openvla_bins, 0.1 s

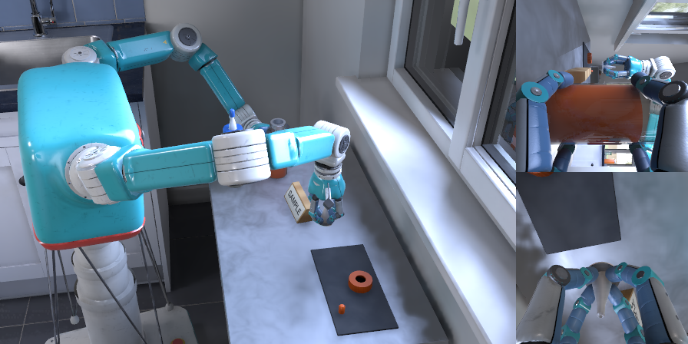R 157 104 1387, 2 82 58, -66 -42 62, 16, tips 0 -15 122, 14 0 122, 0 14 121, -14 0 122. L 51 -54 1646, 44 50 -74, 63 -76 -14, 80, tips 0 48 123, 48 0 124, 0 -45 124, -45 0 124. Base. Camera 968, -2 -82 -57

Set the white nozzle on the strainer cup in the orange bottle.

123 111 135 128 128 128 1 128 128 128 128 128 128 128 128 128 128 128 128 128 128 128 128 128 128 132 128 128 128 128 128 128 128 128 128 128 128 128 128 128 128
